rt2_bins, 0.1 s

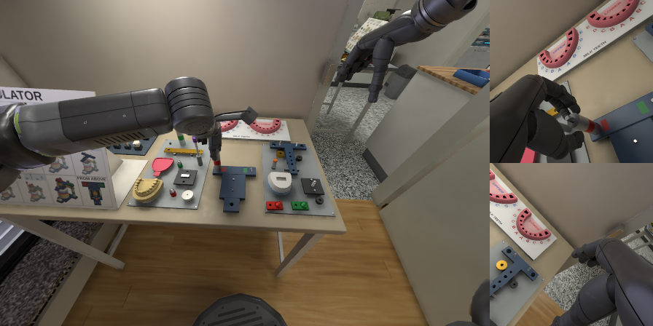R 507 -358 1107, 0 0 -100, 100 0 0, 96, tips 15 -12 123, 21 106 124, 4 106 125, -13 107 122, -28 104 102. L 537 -16 919, -1 0 -100, -99 14 1, 22, tips 13 -28 124, 24 -66 125, 6 -65 125, -10 -41 57, -22 -41 52. Base. Camera 171 -19 1250, 67 -16 -72, -20 -98 4

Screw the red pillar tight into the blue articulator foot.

0 128 128 128 128 128 128 0 128 128 128 128 128 128 128 128 128 128 128 128 128 128 128 128 128 128 129 128 169 198 128 128 128 128 128 128 128 128 128 128 128 128 128 128 128 128 128 128
